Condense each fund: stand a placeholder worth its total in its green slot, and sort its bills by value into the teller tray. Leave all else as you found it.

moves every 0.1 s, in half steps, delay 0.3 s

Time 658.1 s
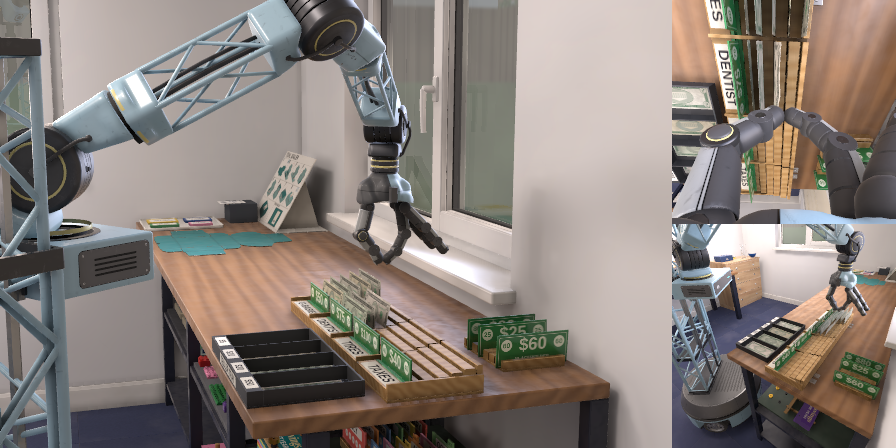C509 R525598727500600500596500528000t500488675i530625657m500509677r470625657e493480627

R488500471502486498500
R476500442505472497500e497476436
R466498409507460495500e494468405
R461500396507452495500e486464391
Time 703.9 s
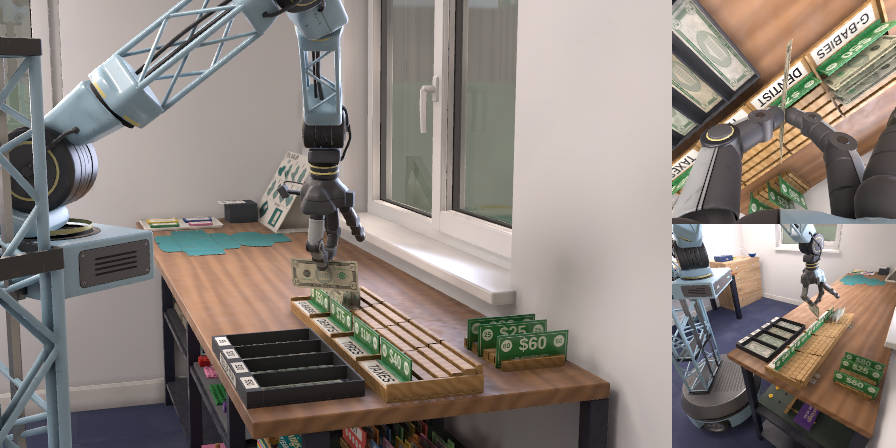C509 R493600712499599516535485593000t500488675i530625657m500510678r470625657e483463612

R458504401505454505500e467476432
R459514405505454505500e478488440
R461536414507456506500e505514440
R466560438505464505500
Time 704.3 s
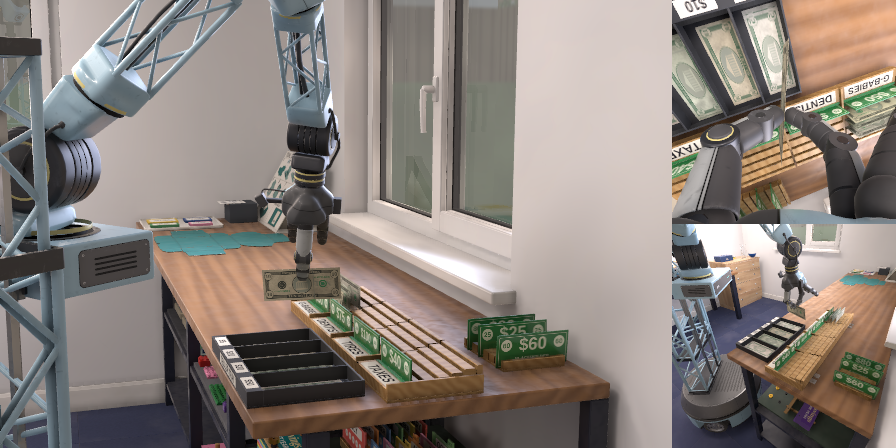C509 R481600687490597520496479598000t500488675i530625657m500510678r470625657e471451594

R480580477503480505500
R488584508503494505500
R492574521505500503500
R495558513510500502500
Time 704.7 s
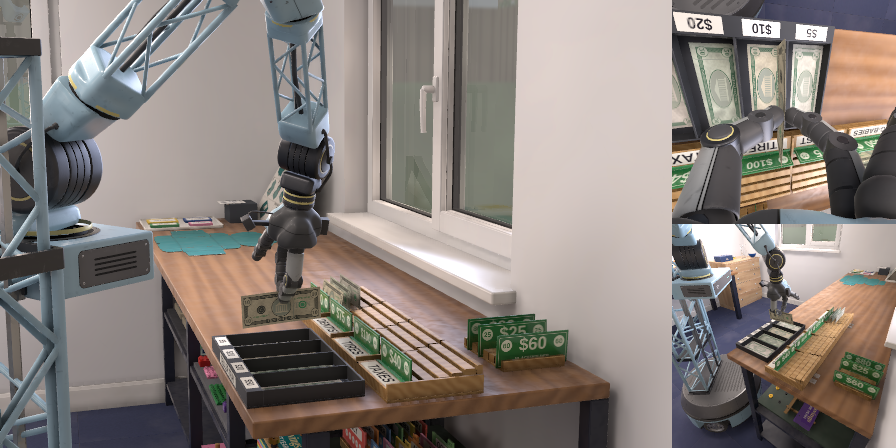C509 R474609674482596521473475593000t500488675i530624657m500510678r470625657e472454586

R499544504514500503500
R506532489516502503500
R512522472516502503500
R510512471512500502500
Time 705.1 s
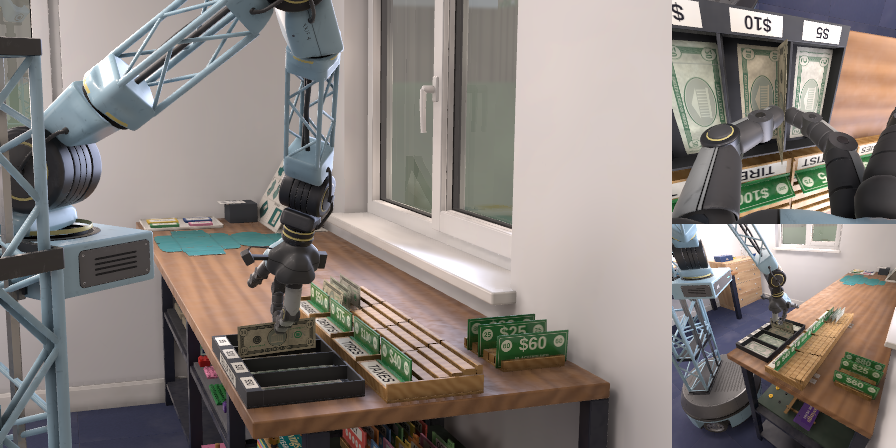C509 R473625678479594527473467590000t500488675i530625657m500510678r470625657e485468590

R506506483
R501502496502500500500
hold
hold
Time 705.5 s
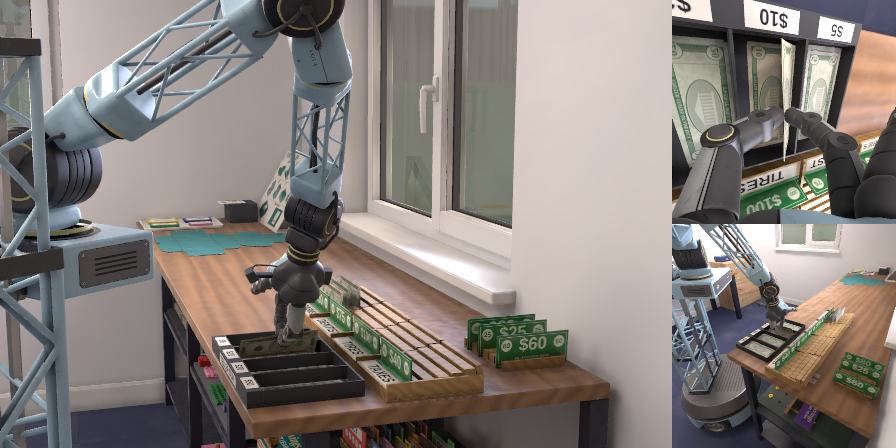C509 R474628673477591535474460588000t500488675i530625657m500510678r470625657e487475578

hold
hold
Rt500495501m500505501
R500496498t500491501m500508501
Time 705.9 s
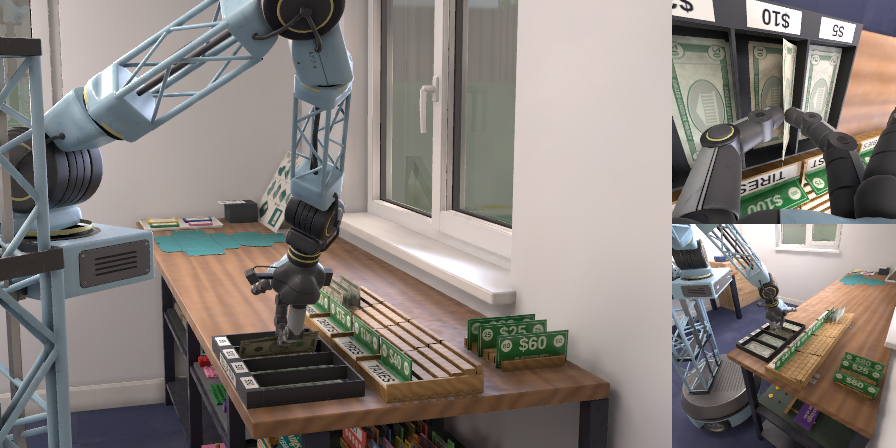C509 R474628673477591535474459587000t500488675i530625657m500510678r470625657e487476576

R502474488m500509500
R506448481497502497500t500496500m500504500e464464466
R508424479492508488500e441430479
R513410488488514481500m500499500e425408496
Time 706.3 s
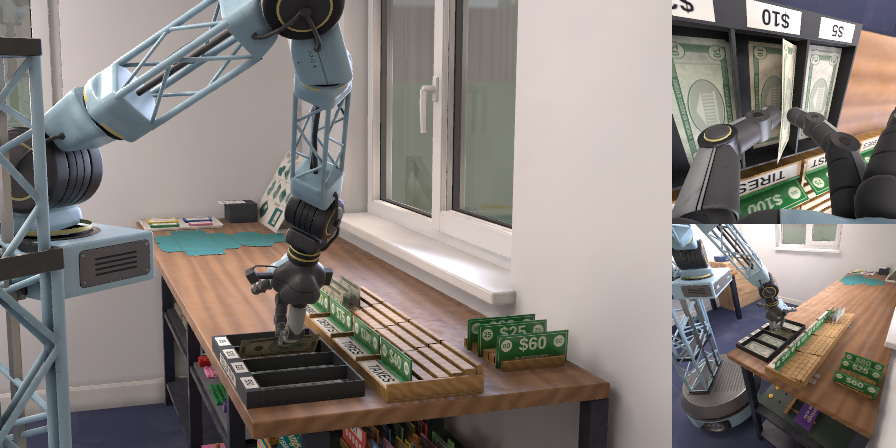C509 R474628673477591535474459587009t500483676i530624657m500515678r470625657e487475576

R516422512485520483500e437416528
R521448543484530488500e468444565
R524468569485536493500e490466584
R524480579487536495500e512490580
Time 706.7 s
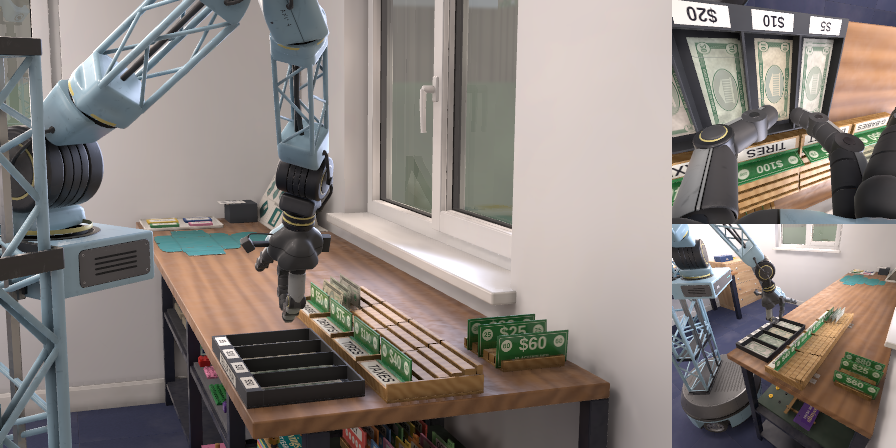C509 R477611669488595530477468592014t500481676i530625657m500517678r470625657e476462572

R524490581488536498500e530516572
R525498585490538500500e532520580
R525500587489540502500e522512597
R524500591489540502500e515510603
